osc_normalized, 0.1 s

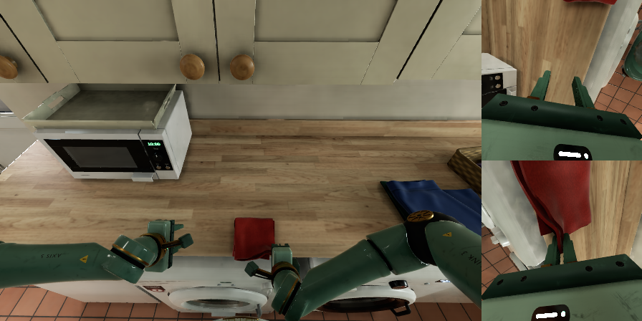R 334 -108 935, 72 0 -69, 69 1 72, 8. L 346 182 1014, 56 -15 -81, -82 0 -57, 43. Base. Head 0 46. Camera 99 0 1583, 70 0 -72, 0 -100 0

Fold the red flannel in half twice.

[0.001, 0.004, 0.013, 0.001, 0.000, -0.009, 0.92, 0.000, 0.000, 0.000, 0.000, 0.000, 0.000, 0.22, 0.000, 0.000, 0.000, 0.000, 0.000]
